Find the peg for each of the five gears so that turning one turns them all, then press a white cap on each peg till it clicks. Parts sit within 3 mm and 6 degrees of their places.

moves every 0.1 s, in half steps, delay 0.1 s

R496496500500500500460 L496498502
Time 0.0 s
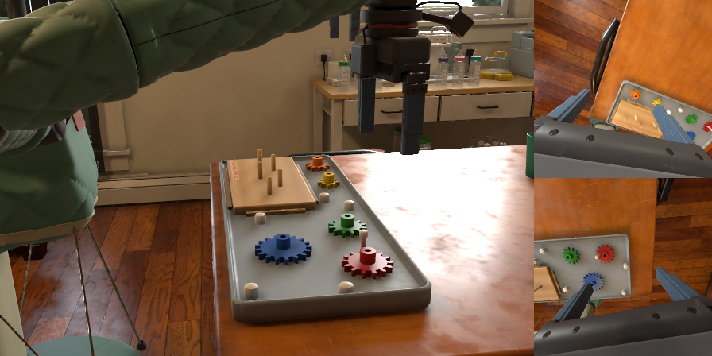C518 R536543420500600500526500403110e423517369 L545524590500600500526500403110e458488680

R494506512500500500460 L494494512
R493520528500500500460 L491488530
R491538550500500500460 L483480552
R490552570500500500470 L476474575
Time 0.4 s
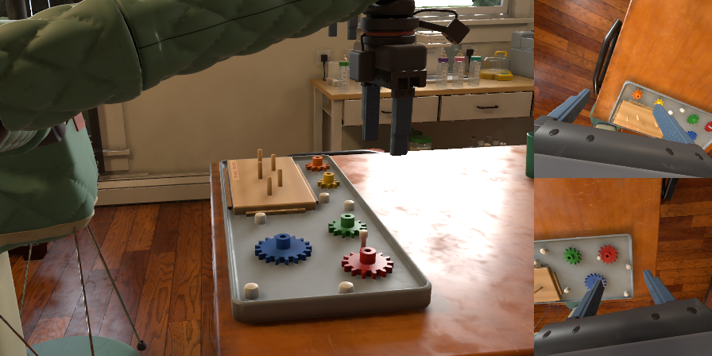C518 R535546424500600500526500403070e424516369 L544522594500600500526500403110e456488682

R490560580 L474472585e467500543
R490564582 L474470589
R490564582 L476472581
R490564582 L480476567
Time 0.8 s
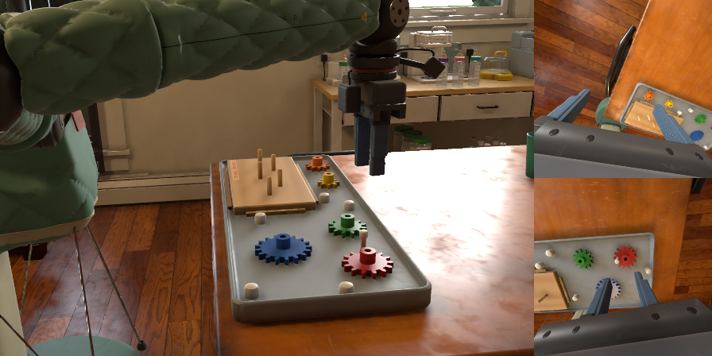C518 R534560441500600500526500403040e427512372 L540517612500600500526500403110e448488693

R490566584 L483482550
R492564582 L489488532
R492564580 L493492520
R490564580
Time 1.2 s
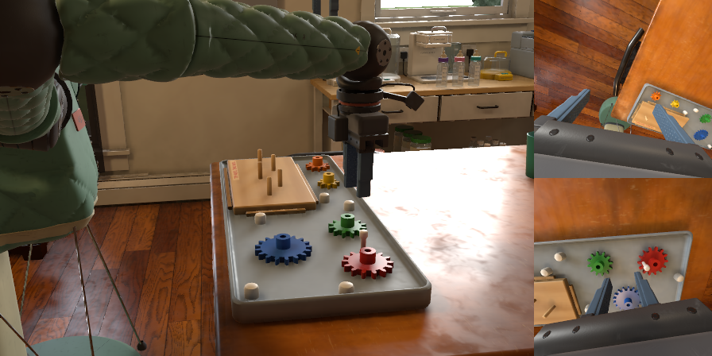C518 R533574459500600499526500403040e435502377 L537514621500600500525500403110e442488700

R492554566
R495538546
R495522526
R496506510
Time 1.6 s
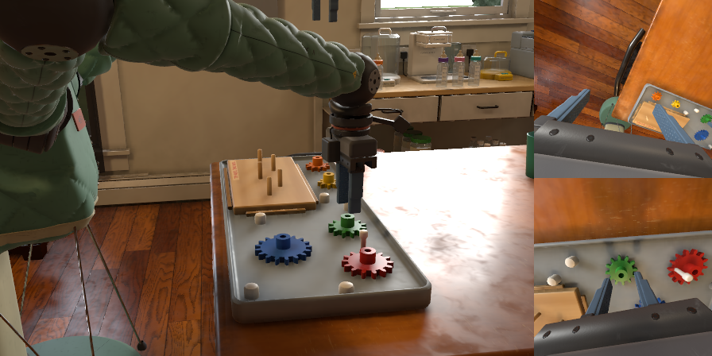C518 R532586471499600500526500403040e445495385 L537514622500600500526500403110e442488700

hold
R498496500
hold
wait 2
R496492500 L496496502
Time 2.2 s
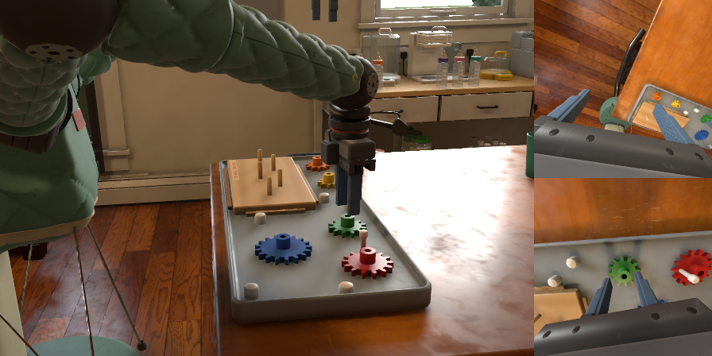C518 R532586472500600500526500403040e446495386 L537514622500600500526500403110e442488700

hold
L496496502
hold
hold
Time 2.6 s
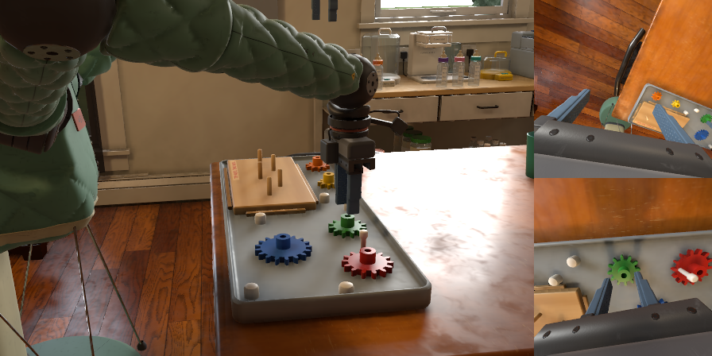C518 R531586472500600500526500403040e445495385 L537514622500600500526500403110e442488700

R498506500
R500516500
R500524500
R498526500
R496520500
